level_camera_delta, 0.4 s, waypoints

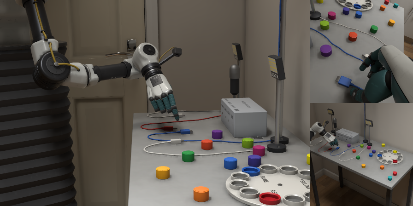R 57 318 1360, 37 93 2, 5 0 -100, 25, tips 15 19 124, 15 74 125, 6 43 74, -10 40 66, -21 39 59. Base. Camera 1202, -1 20 98, 100 3 0

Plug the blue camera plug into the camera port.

R520536501500500496486t501513499i501490499m500500499r500500499l500500499 B500500500
